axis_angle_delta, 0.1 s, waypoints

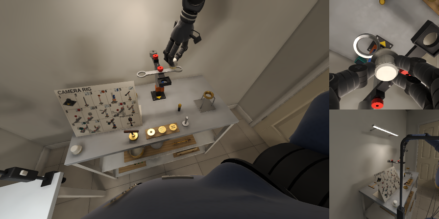R 667 -192 373, 21 17 -96, -54 84 3, 25, tips 0 -23 175, 15 25 177, -15 24 178. Base. Camera 129 -22 660, 61 -13 -78, -22 -98 0

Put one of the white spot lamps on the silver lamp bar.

position: 0.8 -2.2 -0.4; rotation: -0.02 -0.98 0.19 0.7; gripper: 1.1; thumb: 0.0 2.3 -1.0; index: 0.0 -1.7 -0.6; middle: 0.0 -2.3 -0.9
base: 0.0 0.0 0.0
